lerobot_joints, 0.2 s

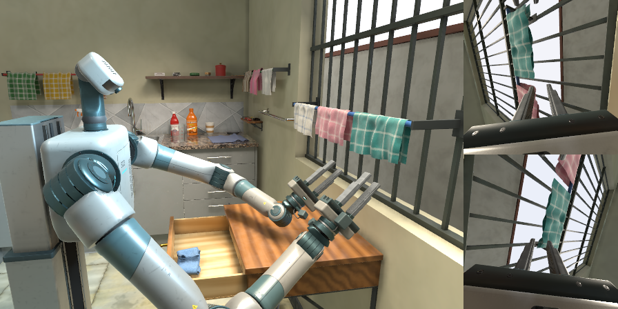R joints 38 18 -34 86 -108 -32 32, 827 -172 1100, 73 9 67, -68 6 73, 31. L joints 66 16 -88 78 -68 -75 30, 833 40 1082, 76 -3 65, 65 -7 -76, 32. Torso joints 638. Base. Camera 307 -906 1372, 16 96 -23, 99 -16 -1
{"right_j1.pos": 38.5, "right_j2.pos": 18.2, "right_j3.pos": -34.2, "right_j4.pos": 85.8, "right_j5.pos": -108.0, "right_j6.pos": -32.0, "right_j7.pos": 31.7, "right_grip.pos": 24, "left_j1.pos": 66.1, "left_j2.pos": 16.1, "left_j3.pos": -88.0, "left_j4.pos": 77.6, "left_j5.pos": -68.5, "left_j6.pos": -75.1, "left_j7.pos": 29.9, "left_grip.pos": 25, "t1.pos": 637.9, "forward.pos": 0.0, "left.pos": 0.0, "turn_left.pos": 0.0}

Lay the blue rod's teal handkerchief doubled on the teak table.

{"right_j1.pos": 37.9, "right_j2.pos": 16.9, "right_j3.pos": -33.2, "right_j4.pos": 84.5, "right_j5.pos": -108.7, "right_j6.pos": -37.5, "right_j7.pos": 34.6, "right_grip.pos": 24, "left_j1.pos": 65.7, "left_j2.pos": 12.3, "left_j3.pos": -88.5, "left_j4.pos": 74.4, "left_j5.pos": -71.8, "left_j6.pos": -78.7, "left_j7.pos": 26.3, "left_grip.pos": 25, "t1.pos": 637.9, "forward.pos": 0.1, "left.pos": 0.0, "turn_left.pos": 0.0}
